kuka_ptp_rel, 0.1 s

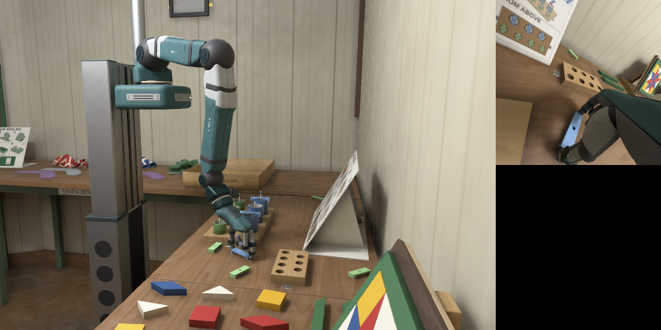R joints 39 89 102 -49 4, 395 -252 14, 3 3 -100, 74 -67 0, 46, tips 15 4 124, 15 87 125, 6 44 73. Torso joints 977. Base. Camera 534 -1296 456, -11 98 -17, 99 11 0

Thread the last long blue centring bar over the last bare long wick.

PTP_REL {A1 0.00, A2 -0.20, A3 0.22, A4 -0.02, A5 0.00}
GRIP(30.8)
SET_middle({middle_x 0.0, middle_y 0.1, middle_z -1.6})
